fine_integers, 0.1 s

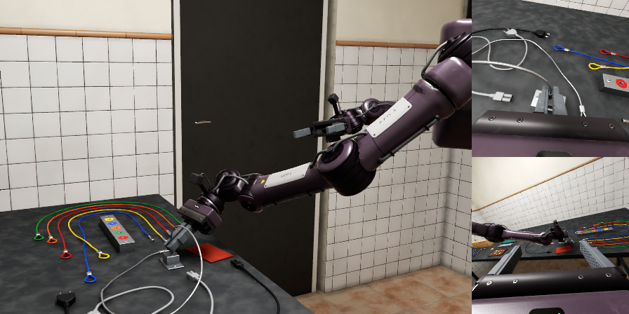R 469 -147 275, 36 93 -7, 91 -36 -21, 110. L 683 304 46, 40 71 -59, 87 -49 0, 7. Camera 115 1223 462, 40 -90 -19, -91 -40 1
46873,-14685,27470,-15954,-8615,-12837,11000,68290,30351,4634,-21188,-12297,-10791,677

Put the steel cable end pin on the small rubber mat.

46859,-14696,27473,-15957,-8628,-12847,11000,68294,30329,5897,-21185,-12309,-10784,0
